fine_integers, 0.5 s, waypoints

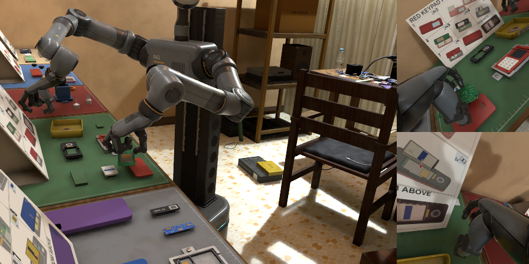R 627 -181 48, 1 -1 -100, 40 -91 1, 22, tips 17 20 108, 26 73 109, 6 44 74, -13 40 66. L 676 295 46, -8 -8 -99, -77 64 1, 21, tips 17 -20 107, 26 -71 109, 6 -44 66, -13 -42 59. Base. Camera 1321 948 450, -79 -52 -34, -56 82 6
62678,-18072,4837,30602,6449,76,2207,1709,1963,10788,2633,7263,10876,560,4376,7449,-1312,4034,6646,67590,29459,4575,12853,-27494,626,2097,1653,-2034,10750,2621,-7147,10899,560,-4414,6592,-1340,-4182,5929,0,0,0

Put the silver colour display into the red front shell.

71461,-26229,3605,28126,13680,111,2218,1703,1985,10789,2624,7270,10871,560,4385,7428,-1318,4033,6657,67606,29460,4561,12856,-27497,611,641,1720,-2317,10689,2633,-6867,10790,560,-4413,6663,-1330,-4185,5920,-6,1,-1
